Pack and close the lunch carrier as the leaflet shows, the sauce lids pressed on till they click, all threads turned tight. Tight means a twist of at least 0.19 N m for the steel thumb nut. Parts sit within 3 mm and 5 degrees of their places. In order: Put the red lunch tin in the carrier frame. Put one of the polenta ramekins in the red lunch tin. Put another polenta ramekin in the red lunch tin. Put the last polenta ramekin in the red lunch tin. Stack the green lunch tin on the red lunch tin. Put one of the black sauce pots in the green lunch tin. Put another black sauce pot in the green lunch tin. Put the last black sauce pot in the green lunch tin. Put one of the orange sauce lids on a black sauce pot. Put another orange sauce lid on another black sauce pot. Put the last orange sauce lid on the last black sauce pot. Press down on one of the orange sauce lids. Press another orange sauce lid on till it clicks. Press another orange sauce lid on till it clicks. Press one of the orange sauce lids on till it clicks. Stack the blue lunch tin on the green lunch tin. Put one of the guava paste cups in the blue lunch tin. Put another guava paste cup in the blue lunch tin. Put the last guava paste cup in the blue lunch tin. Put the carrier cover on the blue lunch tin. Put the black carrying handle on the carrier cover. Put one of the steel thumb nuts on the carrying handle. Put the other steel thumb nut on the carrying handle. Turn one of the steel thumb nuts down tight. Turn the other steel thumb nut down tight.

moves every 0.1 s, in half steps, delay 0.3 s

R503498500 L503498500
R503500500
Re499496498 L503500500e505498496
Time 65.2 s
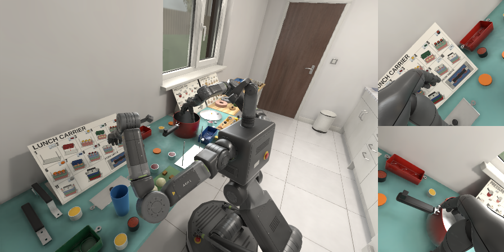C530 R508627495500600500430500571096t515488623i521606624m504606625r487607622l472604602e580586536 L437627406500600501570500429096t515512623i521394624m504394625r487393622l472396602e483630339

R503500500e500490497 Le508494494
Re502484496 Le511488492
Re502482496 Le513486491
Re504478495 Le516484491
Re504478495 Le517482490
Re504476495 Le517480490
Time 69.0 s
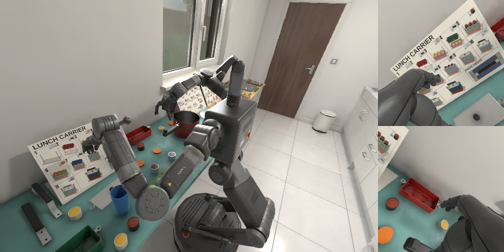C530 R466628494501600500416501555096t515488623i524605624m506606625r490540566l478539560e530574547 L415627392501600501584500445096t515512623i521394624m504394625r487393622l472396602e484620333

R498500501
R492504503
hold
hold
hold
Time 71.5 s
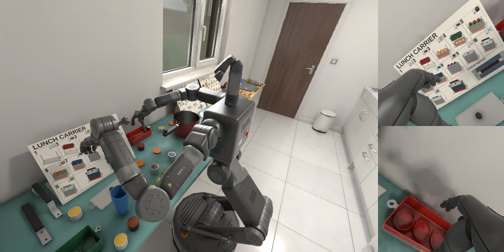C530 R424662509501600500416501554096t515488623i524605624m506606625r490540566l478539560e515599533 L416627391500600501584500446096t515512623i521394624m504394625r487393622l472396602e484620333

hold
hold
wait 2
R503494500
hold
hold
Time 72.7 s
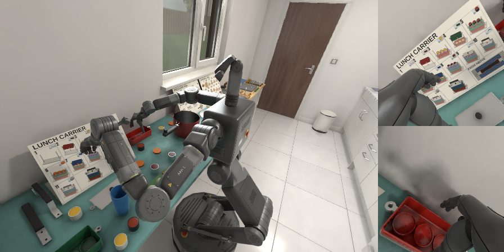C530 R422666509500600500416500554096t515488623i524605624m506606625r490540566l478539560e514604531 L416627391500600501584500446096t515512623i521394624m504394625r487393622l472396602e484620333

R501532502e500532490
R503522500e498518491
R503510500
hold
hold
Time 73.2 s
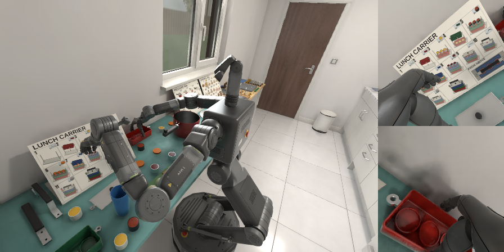C530 R422675509500600500416500554096t515488623i524605624m506606625r490540566l478539560e514613529 L416627391500600501584500446096t515512623i521394624m504394625r487393622l472396602e484620333

hold
Rt500505501i500492501m500495500
hold
Rt500504501i500493501m500495500
Rt500507501i500495500m500495500
Rt500502500i500495500m500495500
Ri500501500m500495500
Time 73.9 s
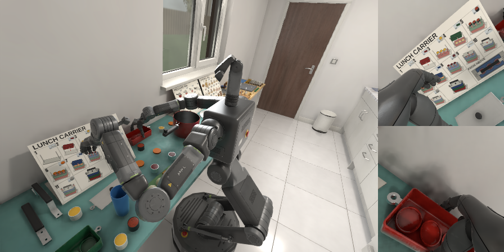C530 R422676509500600500416500554094t515491624i524599625m506603625r490540566l478539560e515613529 L416627391500600501584500446096t515512623i521394624m504394625r487393622l472396602e484620333

Ri500501500m500495500
Rm500495500
Rt500511502i500494501m500496500r500500499
Rt500529502i499486501m500489500r500500497l501500497
Rt501545499i499478501m500481499
Rt502548496i498476500m500477497r500500497
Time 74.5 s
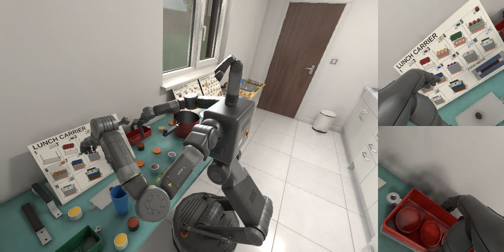C530 R422676509500600500416500554089t515493624i524598625m506596625r490540566l478539560e515614529 L416627391500600501584500446096t515512623i521394624m504394625r487393622l472396602e484620333

Rm500476497r500500497l501500497
Ri498475500
R503490500r500500497
R503480500r500500497l500500498
R506466498
R511454494r500501497l500500498
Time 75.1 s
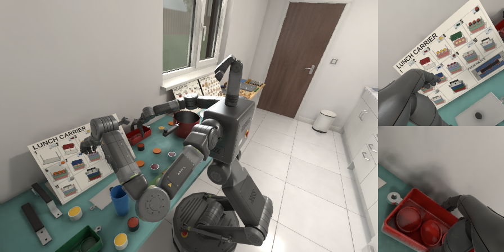C530 R422676509500600500416500554084t515497625i524596625m506596625r490540561l479539555e515613529 L416627391500600501584500446096t515512623i521394624m504394625r487393622l472396602e484620333

R521442487
R535434479l500501498
R546426471
R556420464502498499500r500501499
R562418462
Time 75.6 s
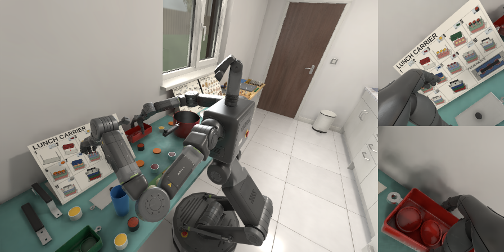C530 R424667508500600500416500554084t515497624i524596625m506596625r490540558l479539553e515609532 L416627391500600501584500446096t515512623i521394624m504394625r487393622l472396602e484620333

R563418461r500501499l500501499
R565420457e508464511
R568422457
R571426455t503545496r499502499l500501500
R573432454
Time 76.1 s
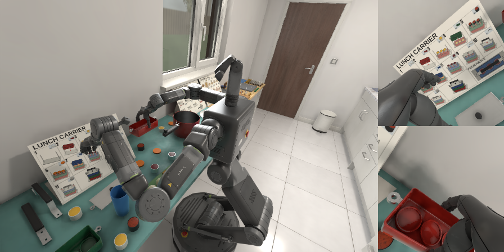C530 R439646498500600501415499553084t515497624i524596625m506596625r490541556l478541551e519596540 L416627391500600501584500446096t515512623i521394624m504394625r487393622l472396602e484620333

R578442450
R584454446e499456488
R584472446e502440486
R581492448e501440482
R565512460e496466481
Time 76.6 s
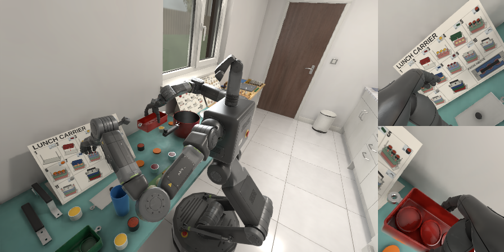C530 R456630487499600501415499553084t515497625i524596625m506596625r490543556l478542551e520588541 L416627391500600501584500446096t515512623i521394624m504394625r487393622l472396602e484620333

R547526473
R525526487
R509510496
hold
R503498500
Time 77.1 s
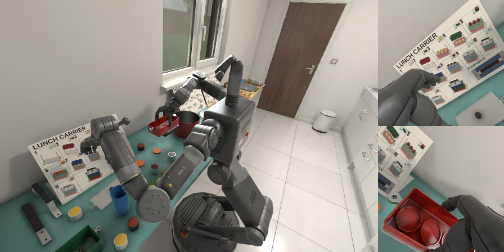C530 R474630475500600501415499553084t515497625i524596625m506596625r490543556l478542551e520578537 L416627391500600501584500446096t515512623i521394624m504394625r487393622l472396602e484620333

R503498500
B497497500
B488490500
B476480501
B465472501
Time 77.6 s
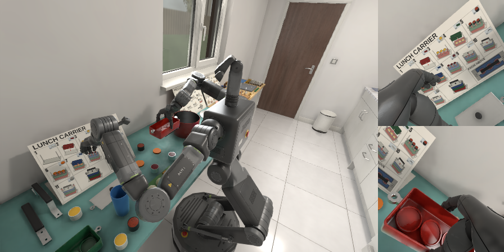C530 R475631474500600501415500553084t515497625i524596625m506596625r490543556l478542551e520579537 L416627391500600501584500446096t515512623i521394624m504394625r487393622l472396602e484620333

B460468501
B461469501
B467473501
B479482500
B492493500
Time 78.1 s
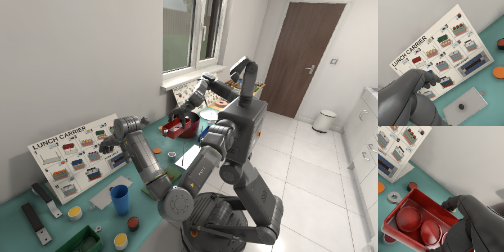C530 R497631477500600501415499553084t515497625i524596625m506596625r490543556l478542551e537579539 L438626393500600501584501446096t515512623i521394624m504394625r487393622l472396602e502620334

hold
hold
hold
hold
hold
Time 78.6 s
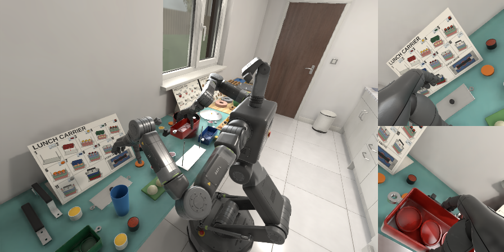C530 R505632478500600501415500553084t515497625i524596625m506596625r490543556l478542551e550579540 L446627394500600501584500446096t515512623i521394624m504394625r487393622l472396602e515620336

hold
hold
hold
hold
hold
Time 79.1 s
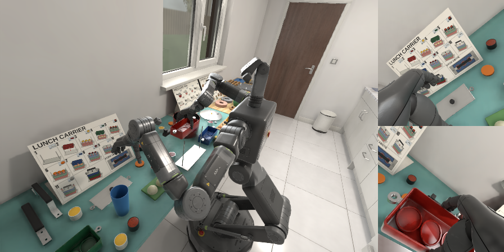C530 R505631478500600501415500553084t515497625i524596625m506596625r490543556l478542551e550579540 L447626394500600501584500446096t515512623i521394624m504394625r487393622l472396602e514620336

R509476498e505472494
R518452491t501545496e511446487
R536430478e517422480
R552426466500498500500e523412471
R560460461e521418465
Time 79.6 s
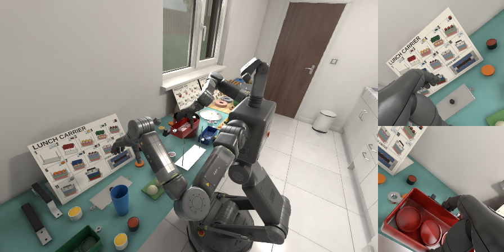C530 R506628477500600501415500553084t515497625i524596625m506596625r490543556l478542551e550577540 L446627394500600501584500446096t515512623i521394624m504394625r487393622l472396602e514620336

R558510464e504456465
R541552478499498498500e487496472
R519574489e474528485
R506570498e470546493
R503554500e475542493
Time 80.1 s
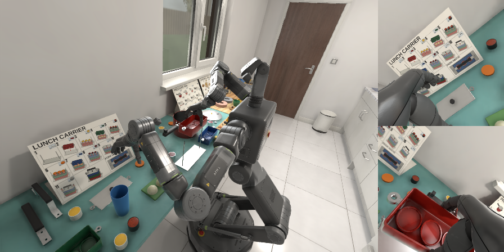C530 R519621468500600501414499552084t515497624i524596625m506596625r490543556l478542551e554559533 L447626394500600501584500446096t515512623i521394624m504394625r487393622l472396602e514620336

R501528502498500501500
hold
hold
hold
R501506504
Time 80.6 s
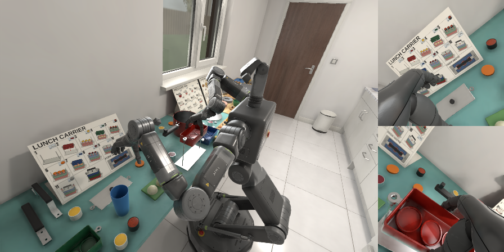C530 R520635467500600500414500551084t515497624i524596625m506596625r490543556l478542551e549567531 L446627394500600501584500446096t515512623i521394624m504394625r487393622l472396602e514620336

R501514504
R500516503e491518502
R501514502e490524503
R501514502t503544496m499475497e488530501
R501516502500502500500e488532504
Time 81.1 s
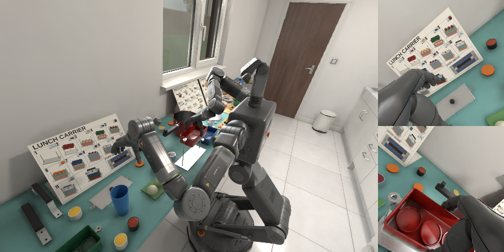C530 R520638468500600500414500551084t515497624i524596625m506596625r490543556l478542551e548569531 L447627394500600501584500446096t515512623i521394624m504394625r487393622l472396602e514620336

R501524502e487534499
R501534502498500501500e488540501
R501550502e484568502
R501566502e482598503
R501576502e488608504
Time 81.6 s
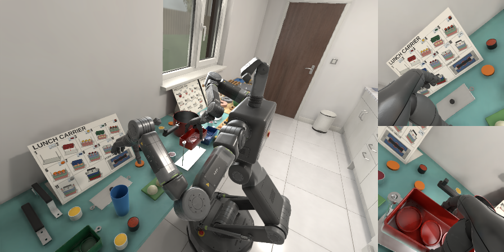C530 R520644468500600499414501552084t515497624i524596625m505596625r490543556l478542551e545578532 L447627394500600501584500446096t515512623i521394624m504394625r487393622l472396602e514620336

R502580503e496610501
R501572502e504604502
R501562502e510596500
R501546502e510570500
R502532503t501544496i499475500e509544498
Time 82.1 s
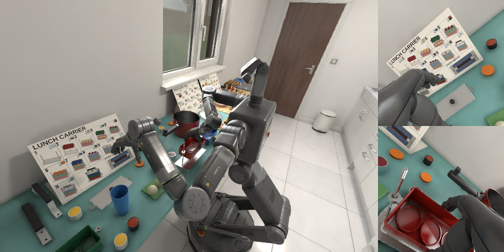C530 R520662468500600499414501551084t515497624i523596625m505596625r490543556l478542551e543599533 L447627394500600501584500446096t515512623i521394624m504394625r487393622l472396602e514620336

R501520502e505526496
R501514502e502512496
R501512502
R501508502
hold
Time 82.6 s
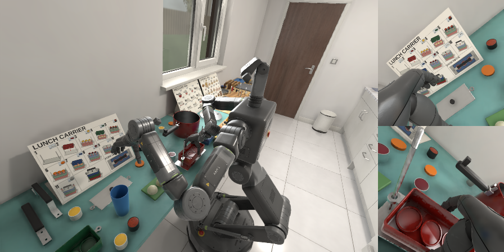C530 R520673468500600499414500551084t515497624i524596625m505596625r490543556l478542551e546617534 L447627394500600501584500446096t515512623i521394624m504394625r487393622l472396602e514620336

hold
Rt500534500i499481501m500482499
Rt500511501i500494501m500494500
Rt500499500i500501500m500501500
Rt500499500i500501500m500501500
Rt500499500i500502500m500502500
R501496502t500499500i500502500m500502500
R501486502t500496500i500505500m500506500r500499501l500499501
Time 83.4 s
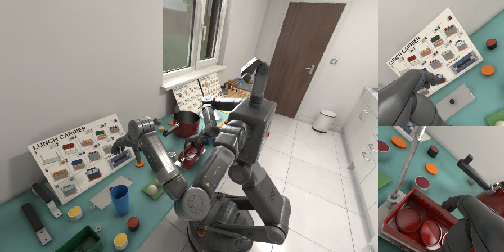C530 R520674468500600499414500552087t515494624i524597625m505597625r490543556l478542551e546617534 L447627394500600501584500446096t515512623i521394624m504394625r487393622l472396602e514620336

R501474504t500493499i500505500m500508500r500499502l500500503
R501464504t500495499i500506499m501507500r500498506l500499504
R501456504r500499504l501498506
R499444508r501497504e491446502
R494432519r500499505l501499502e494410509
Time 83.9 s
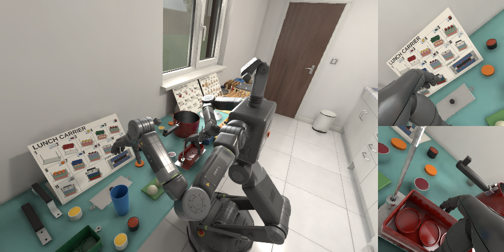C530 R520672468500600499414500551096t515490624i524603625m505603625r490542557l478541552e546616534 L447627394500600501584500446096t515512623i521394624m504394625r487393622l472396602e514620336

R486426542l501500502e511382529
R479424565500500500500e534386549
R472438583t500501500
R466454592r500500501l500499501
R458468595
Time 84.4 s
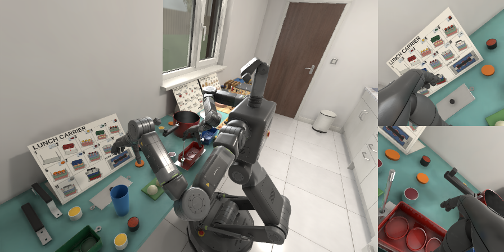C530 R518656472500600499414500551096t515487623i524606624m506606625r490540564l478540558e546597538 L446627394500600501584500446096t515512623i521394624m504394625r487393622l472396602e514620336

R451476588
R453484574503500500500
R455488560e523514525
R456490555
R452494556
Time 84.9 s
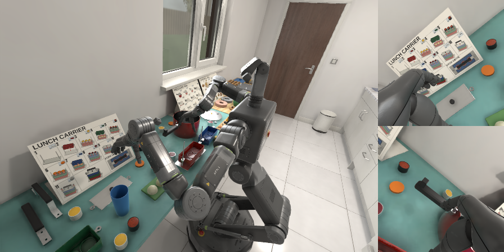C530 R506644497500600499414501551096t515488623i524606624m506606625r490540566l478539559e562586557 L447627394500600501584500446096t515512623i521394624m504394625r487393622l472396602e515620336

R441492561
R433494564500498500500
R429496565
R429500562
R433504554
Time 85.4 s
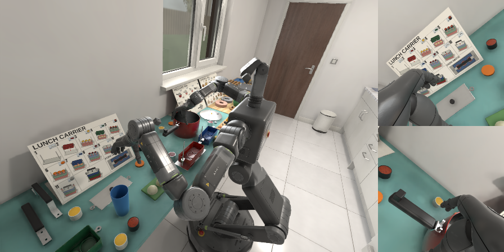C530 R494643511500600500414500551096t515488623i524606624m506606625r490540566l478539559e566588560 L447627394500600501584500446096t515512623i521394624m504394625r487393622l472396602e514620336

R441510548
R443518544
R446526542
R445548543
R448570544
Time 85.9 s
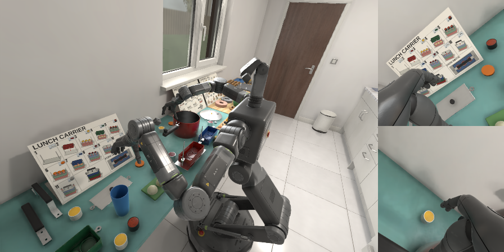C530 R474644528501600500414501551096t515488623i524606624m506606625r490540566l478539559e562591558 L446627394500600501584500446096t515512623i521394624m504394625r487393622l472396602e514620336

R461582534
R475582521
R490570510
R498554504
R501528502
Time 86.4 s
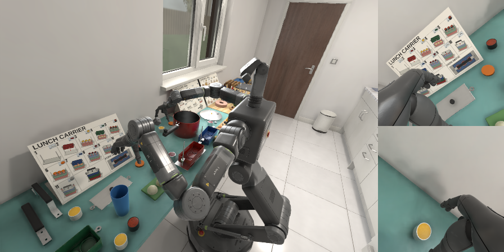C530 R462658537501600500414501550096t515488623i524606624m506607625r490540566l478539559e557600553 L446627394500600501584500446096t515512623i521394624m504394625r487393622l472396602e514620336

hold
hold
hold
Rm500499500
Ri497500500m499483499
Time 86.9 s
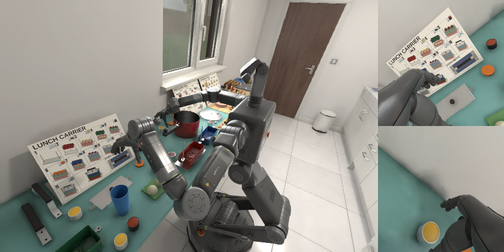C530 R460670539500600500414500551096t515488623i524606624m506607625r490540566l478539559e556606551 L446627394500600501584500446096t515512623i521394624m504394625r487393622l472396602e514620336

Ri494500500m498456487
Ri492500499m499442463
Rm501457455
Rm501479466
Ri499500500
Rm500498493
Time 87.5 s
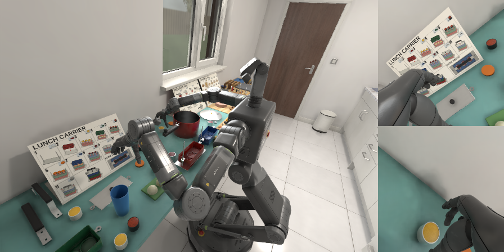C530 R460670539500600500414500551076t515488623i517605624m505554603r490540566l478539559e556606551 L446627394500600501584500446096t515512623i521394624m504394625r487393622l472396602e514620336

Rt500499500m500500495
hold
hold
hold
hold
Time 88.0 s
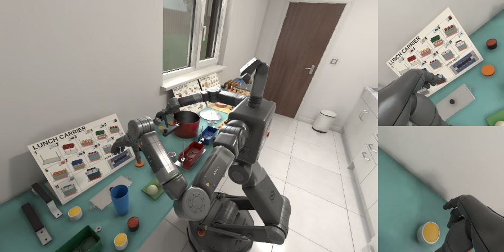C530 R460670539500600500414500551072t515488623i515606624m506543575r490540566l478539559e556606551 L446627394500600501584500446096t515512623i521394624m504394625r487393622l472396602e514620336

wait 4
Rt500505502i500489502
Rt500510502i500484502
Rt500511501i500484501
Rt500512500i500488500
Rt500510500i500496500
Rt500511500i500495500
Ri500490500m500500499r500500499
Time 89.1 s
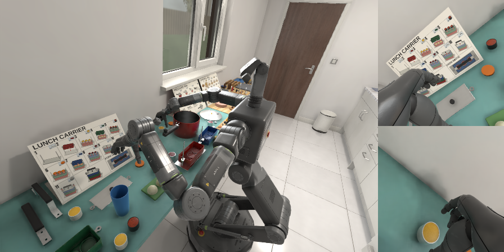C530 R460670539500600500414500551053t515498625i515589625m506544575r490540566l478539559e556606551 L446627394500600501584500446096t515512623i521394624m504394625r487393622l472396602e514620336

Rt500500499i500499500r500501500
Rt500502500i499500500
Ri500503500r500500501
R502504499m500500501
R500514500
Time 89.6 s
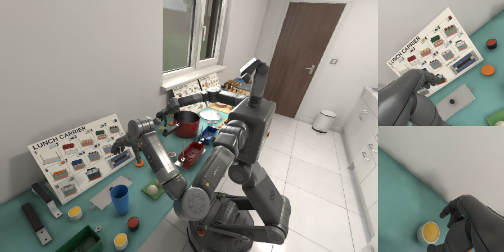C530 R460670539500600500414500551039t515508624i515581626m506544574r490540566l478539559e556606551 L446627394500600501584500446096t515512623i521394624m504394625r487393622l472396602e514620336

R501524502
R503530500
R503530500
R503524500
R503514500
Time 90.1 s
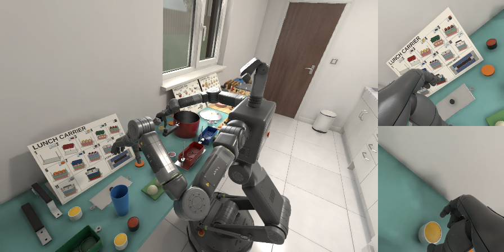C530 R460674539500600500414500551037t515510625i515583626m506544575r490540566l478539559e555609550 L446627394500600501584500446096t515512623i521394624m504394625r487393622l472396602e514620336

R503506500
hold
hold
Rt500501500i500498500
Rt500504500i500495500
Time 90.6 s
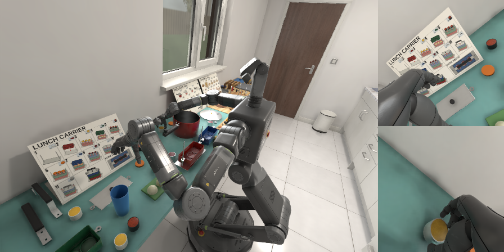C530 R460679539500600500414500551037t515511625i515582626m506544575r490540566l478539559e555611550 L446627394500600501584500446096t515512623i521394624m504394625r487393622l472396602e514620336

hold
Rt500504500i500495500
Rt500504500i500495500
Ri500495500
Rt500504500i500495500
Rt500500499i500499500
